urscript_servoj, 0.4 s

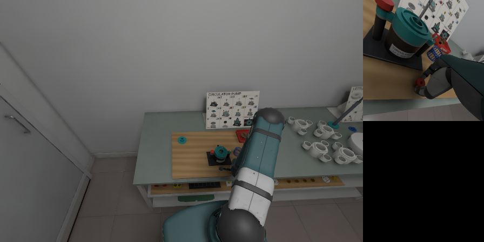R joints 38 70 119 -46 0, 402 -251 785, 0 0 -100, 79 -62 0, 10, tips 15 29 124, 15 65 125, 7 44 65. Torso joints 787. Camera 18 158 1739, 67 -12 -73, -18 -98 0
servoj([0.6677, 1.2289, 2.0777, -0.8080, -0.0030])
rq_move(228)
set_thumb([0.015, 0.029, 0.124])
set_index([0.015, 0.065, 0.125])
set_middle([0.007, 0.044, 0.065])
set_torso([0.787])

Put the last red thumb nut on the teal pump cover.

servoj([0.6681, 1.1450, 2.1400, -0.7867, -0.0032])
rq_move(255)
set_thumb([0.015, 0.037, 0.122])
set_index([0.016, 0.057, 0.123])
set_middle([0.007, 0.045, 0.063])
